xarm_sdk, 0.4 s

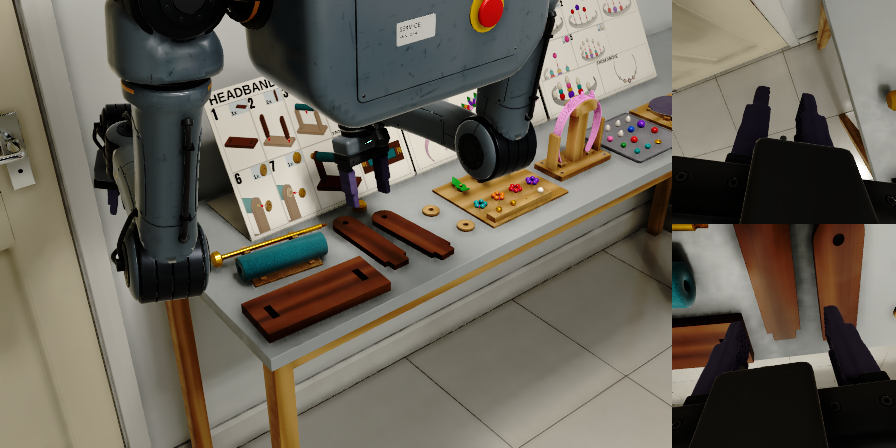R 377 -232 106, -20 -2 -98, 9 -100 0, 67. L 514 191 168, 43 0 -90, -45 -87 -22, 26. Base. Camera -713 545 909, 70 -45 -55, -56 -83 -3
right.set_servo_cartesian([377.1, -231.7, 106.2, 179.8, 11.7, 5.1])
right.set_gripper_position(606)
left.set_servo_cartesian([514.4, 190.5, 168.2, -166.6, -21.6, -32.6])
left.set_gripper_position(232)
base.move(0.0, 0.0, 0.0)

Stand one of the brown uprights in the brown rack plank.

right.set_servo_cartesian([340.2, -299.3, 74.5, 180.1, 17.7, 7.5])
left.set_servo_cartesian([501.1, 126.2, 154.6, -158.8, -29.4, -59.0])
base.move(0.1, 0.0, 0.0)
